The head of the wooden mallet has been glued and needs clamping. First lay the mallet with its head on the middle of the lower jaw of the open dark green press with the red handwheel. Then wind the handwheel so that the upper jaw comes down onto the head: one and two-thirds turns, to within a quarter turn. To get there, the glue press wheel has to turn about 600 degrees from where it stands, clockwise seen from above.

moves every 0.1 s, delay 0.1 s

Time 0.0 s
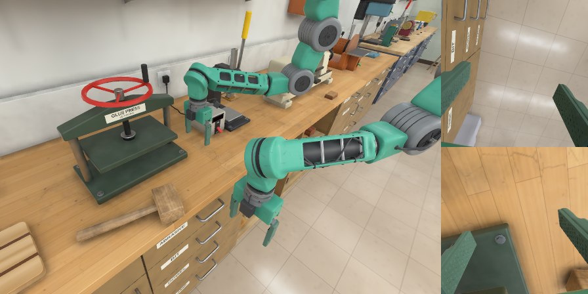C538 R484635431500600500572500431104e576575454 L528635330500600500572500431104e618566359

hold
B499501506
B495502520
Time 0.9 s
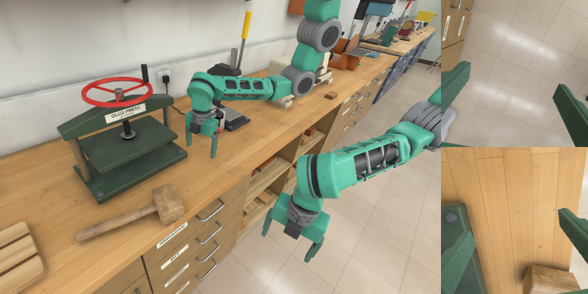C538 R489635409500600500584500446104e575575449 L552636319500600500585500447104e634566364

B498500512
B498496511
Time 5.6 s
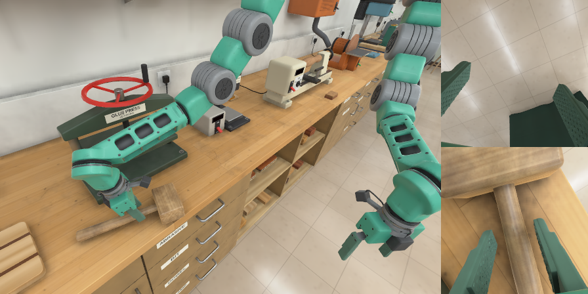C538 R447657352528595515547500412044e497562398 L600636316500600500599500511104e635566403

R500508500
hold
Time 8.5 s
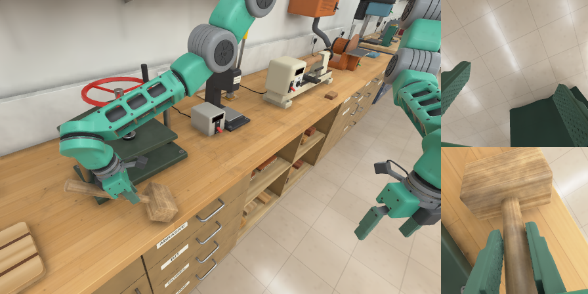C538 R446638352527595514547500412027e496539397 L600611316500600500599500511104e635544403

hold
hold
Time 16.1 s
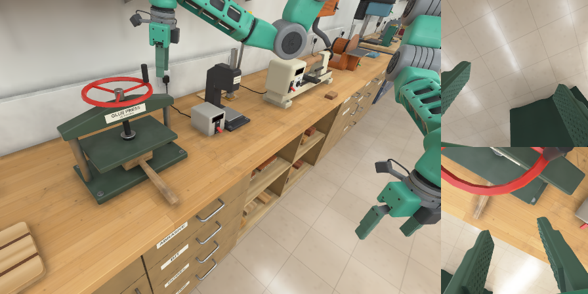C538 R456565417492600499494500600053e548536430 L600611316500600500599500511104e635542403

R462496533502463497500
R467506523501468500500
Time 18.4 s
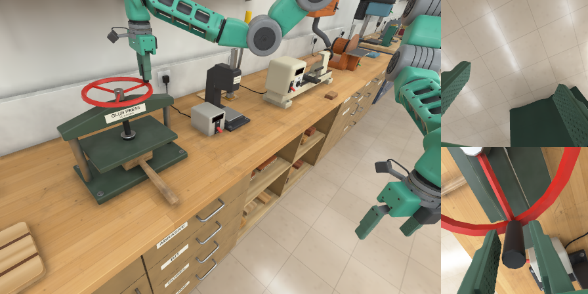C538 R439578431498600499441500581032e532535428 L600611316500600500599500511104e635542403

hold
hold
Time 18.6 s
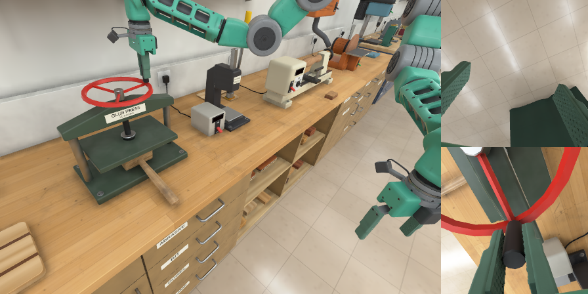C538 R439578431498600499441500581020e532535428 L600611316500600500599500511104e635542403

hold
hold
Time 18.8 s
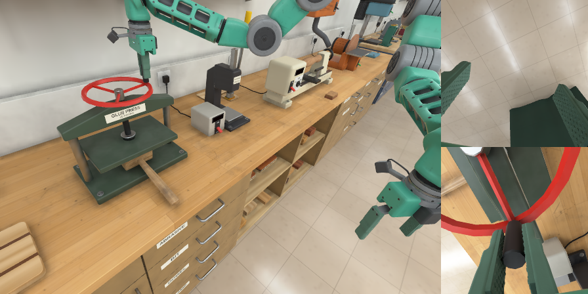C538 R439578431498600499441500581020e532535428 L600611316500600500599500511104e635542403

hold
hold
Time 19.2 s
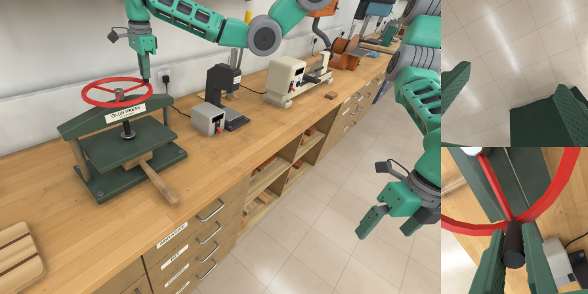C538 R439578431498600499441500580019e532535428 L600611316500600500599500511104e635542403

R516500476498528503500
R517500468498536504500
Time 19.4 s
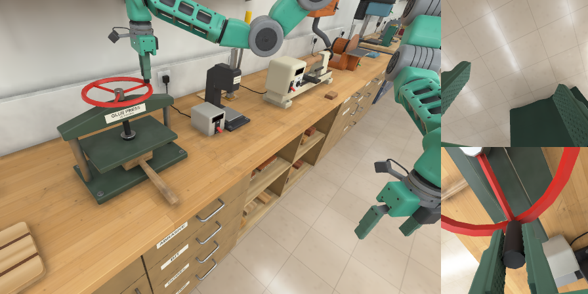C538 R440578430498600499449500586020e534536428 L599611316500600500599500511104e635542403

R514500458499543505500
R508500452499548505500
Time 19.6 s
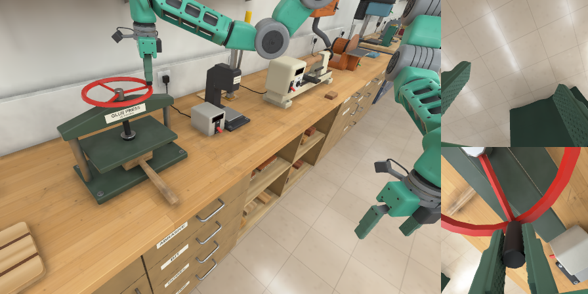C538 R444578424495600499471500596020e539537428 L600611316500600500599500511104e635542403

R498500450500550504500
R489500451501550503500
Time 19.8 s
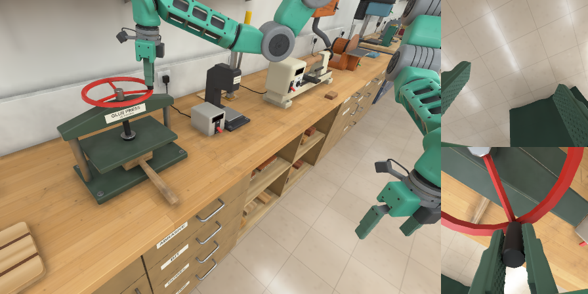C538 R446578415491600500503500600019e542539429 L600611316500600500599500511104e635542403

R479500454501550502500
R471500458500551501500
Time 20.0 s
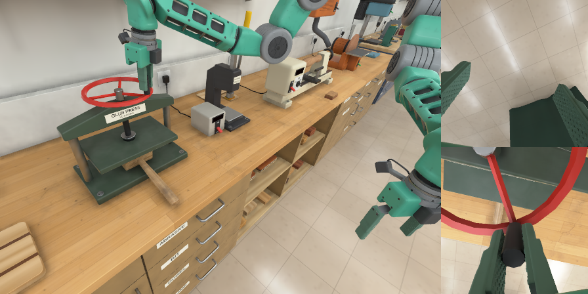C538 R445578406490599504536500593019e538541429 L600611316500600500599500511104e635542403

R464500465500551500500
R458500473499550499500
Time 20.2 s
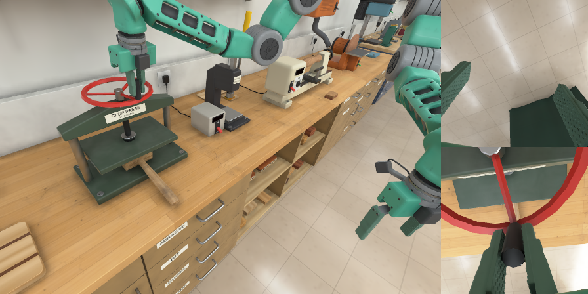C538 R440578397491599508567500575019e529542426 L600611316500600500599500511104e635542403

R453501482498549499500
R450501490497548499500
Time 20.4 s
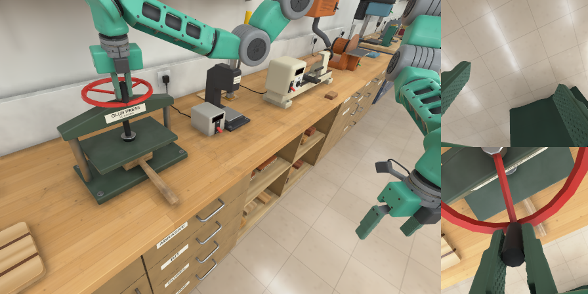C538 R432578391494599510589500546019e519541422 L600611316500600500599500511104e635542403

R449501501496548499500
R449501510495548500500
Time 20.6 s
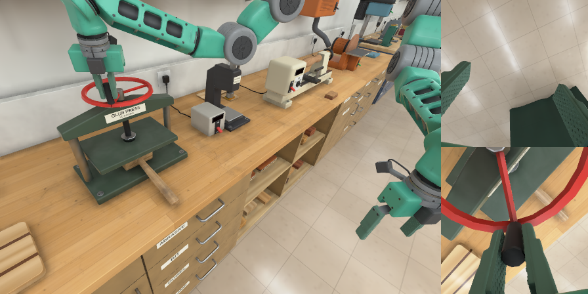C538 R423578389498599510599500514019e509539418 L600611316500600500599500511104e635542403

R452501521494548501500
R456501530494549503500
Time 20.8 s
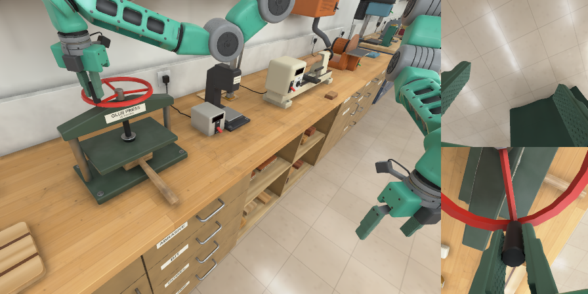C538 R414578390501600507598500480020e499537416 L600611316500600500599500511104e635542403

R464501538495549504500
R470501545495550504500
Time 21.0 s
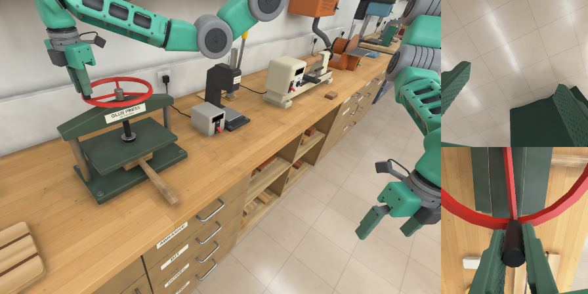C538 R405578394501600503585500448020e493536417 L600611316500600500599500511104e635542403

R480501551496550505500
R489501555497550506500
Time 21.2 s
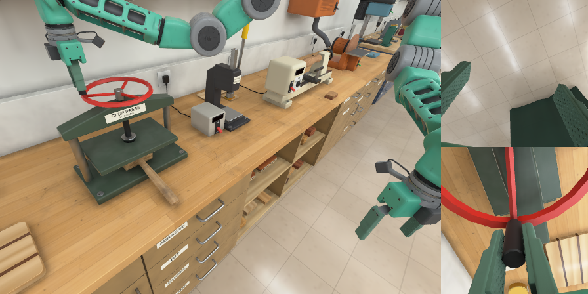C538 R399578402499600500563500422020e490536420 L600611315500600500599500511104e635542403

R501501556498549506500
R510501555499549505500
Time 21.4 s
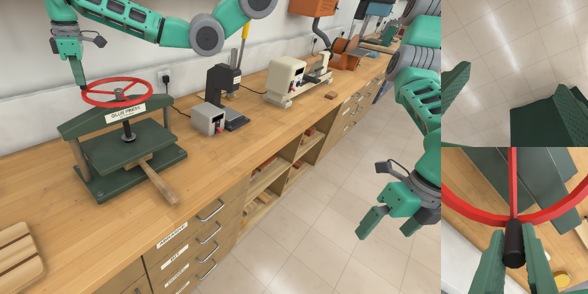C538 R396578411495600498532500405020e491537423 L599611315500600500599500511104e635542403

R519501549500546504500
R523501539501540503500
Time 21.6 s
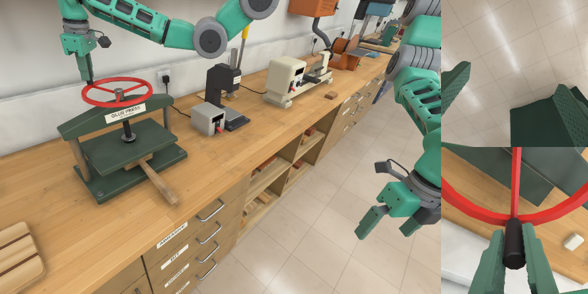C538 R396578419492600499508500400020e494539426 L599611316500600500599500511104e635542403

R522501527500530502500
R518501518500521501500
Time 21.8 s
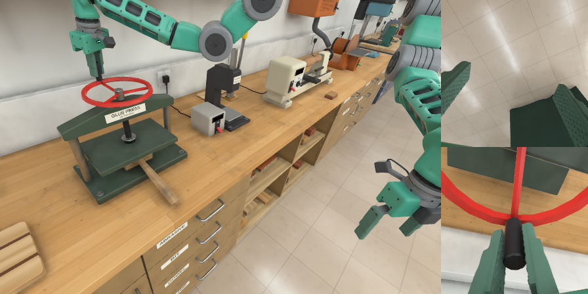C538 R401578429490599503470500405020e499542428 L599611316500600500599500511104e635542403

R511501510500511500500
hold
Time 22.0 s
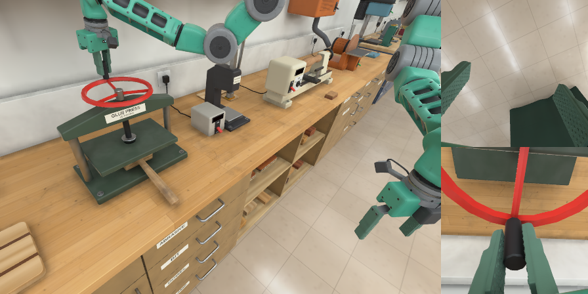C538 R404578432490599505458500409020e502543428 L599611316500600500599500511104e635542403

R503501502500500500500
hold
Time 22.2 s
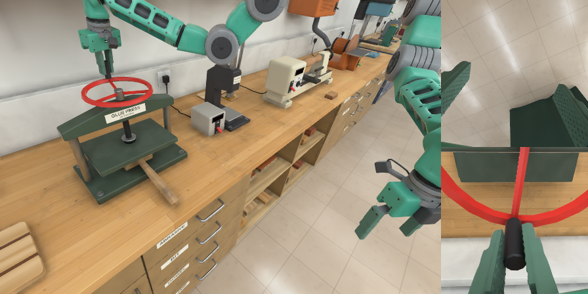C538 R405578433490599506451500413020e502543429 L599611316500600500599500511104e635542403

hold
R502501502500499500516
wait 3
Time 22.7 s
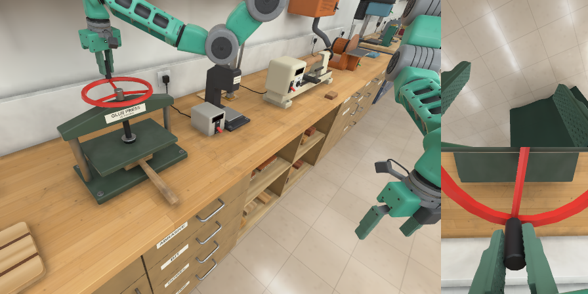C538 R405578434490599506451500413020e502543429 L599611316500600500599500511104e635542403

hold
hold
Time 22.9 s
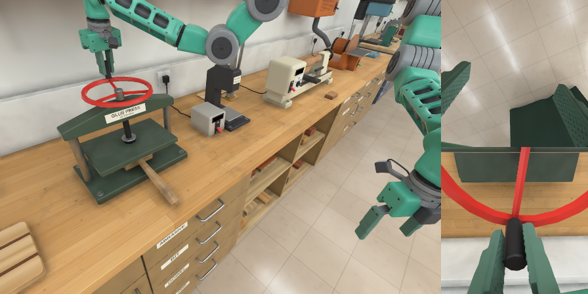C538 R406578434490599506451500413024e502544429 L600611316500600500599500511104e635542403

hold
hold
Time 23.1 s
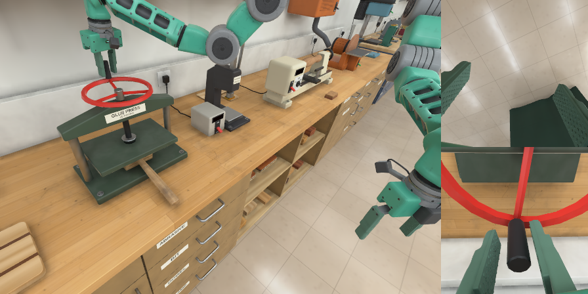C538 R406578434490599506452500412036e503544429 L600611316500600500599500511104e635542403

R500500500501493500500
R500500500502480499500
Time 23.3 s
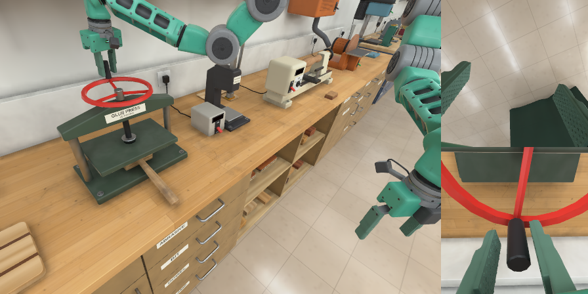C538 R406578434490599506452500412036e503544429 L600611316500600500599500511104e635542403

R500500500504464497500
R500500500505451496500
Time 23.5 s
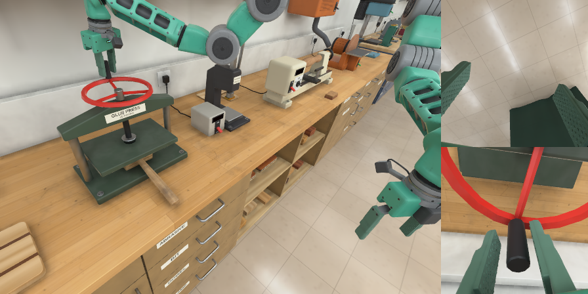C538 R406578434490599506468502405036e503544429 L600611316500600500599500511104e635542403

R501500500506444496500
R501500500506441496500
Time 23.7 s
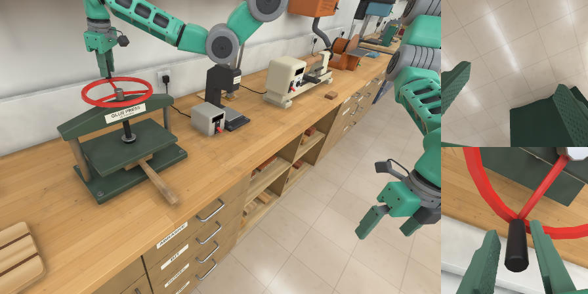C538 R406578434490599506503506400036e502543429 L600611316500600500599500511104e635542403

R501501500506441495500
R500500500506440495500
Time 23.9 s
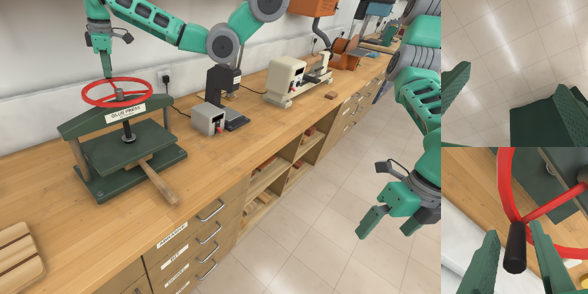C538 R406578434491599506542509410036e503542429 L600611316500600500599500511104e635542403

R500500500505440495500e500492500 Le500501500
R500500500505440495500
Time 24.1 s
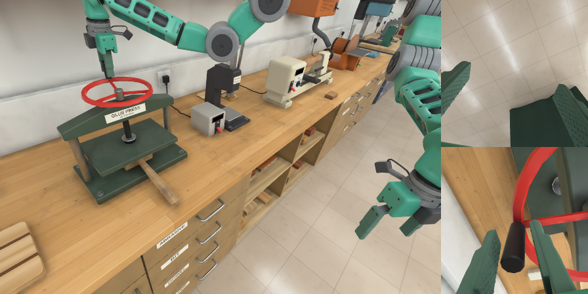C538 R406578434492599507575511434036e502542429 L599611316500600500599500511104e635542403

R500500500505441495500
R500499500505440495500
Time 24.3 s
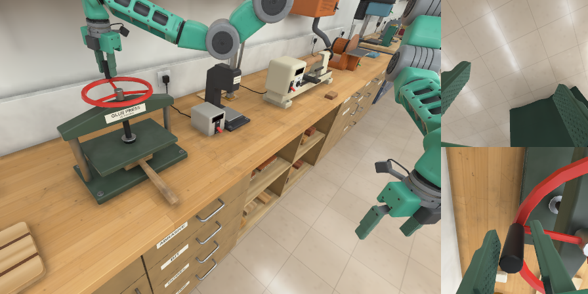C538 R406578434493599507595509470036e502540429 L600611316500600500599500511104e635542403

R501500500505440495500
R501500500504441495500
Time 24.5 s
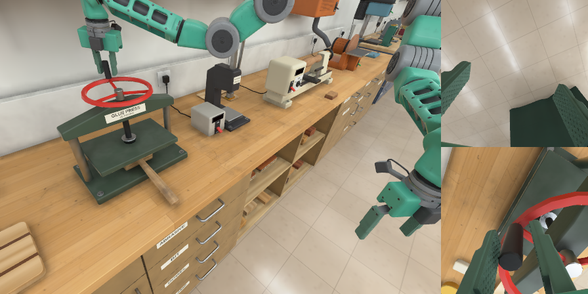C538 R406578434493600507599506510036e502539428 L600611316500600500599500511104e635542403

R500500500504441495500
R500500501504441495500
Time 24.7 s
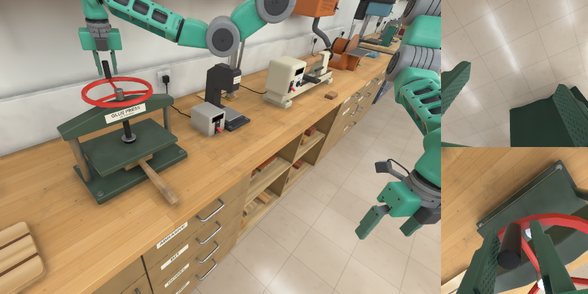C538 R406578434494600507588502548036e502538428 L600611316500600500599500511104e635542403

R500500501504440494500
R500500500504440494500
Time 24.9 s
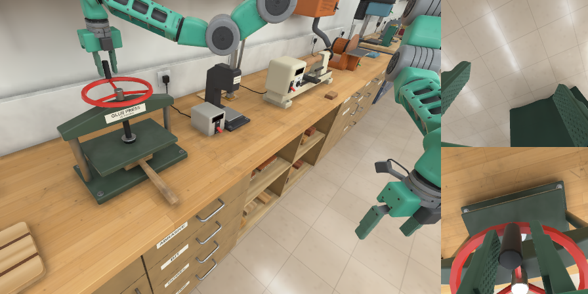C538 R406578434494600508561497579036e502537428 L600611316500600500599500511104e635542403

R500500500503441494500
R501500500503440494500
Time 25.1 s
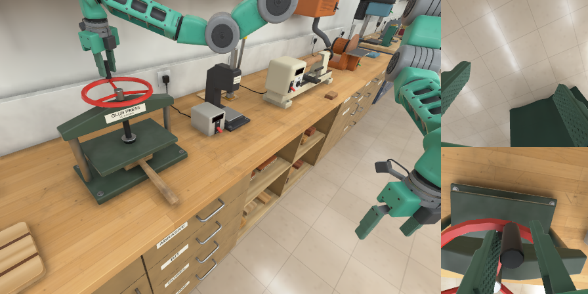C538 R406578434495600508524493597036e502535428 L599611316500600500599500511104e635542403

R501500501503441494500
R500500500503440495500
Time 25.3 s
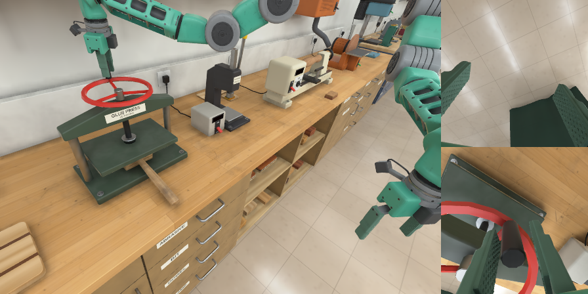C538 R407578434496600508484491598036e502534428 L600611316500600500599500511104e635542403

R500500500503440494500
R501500500503440494500
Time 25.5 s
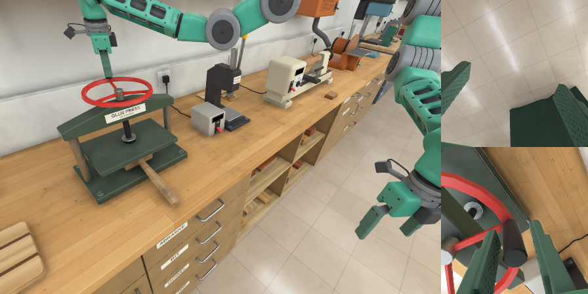C538 R406578434496600509446490584036e502533428 L600611316500600500599500511104e635542403

R500499500502440493500
R500500500502440493500
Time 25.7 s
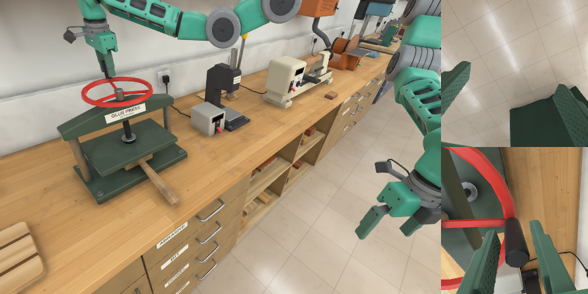C538 R407578434497599510417492555036e502531428 L600611316500600500599500511104e635542403

R500500500502445494464
R500500500501453495500
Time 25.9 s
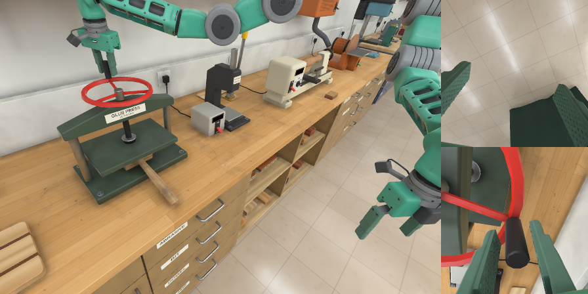C538 R406578434498599510402496518036e502530428 L600611316500600500599500511104e635542403

R504500502500473496500
R510500507499496498500
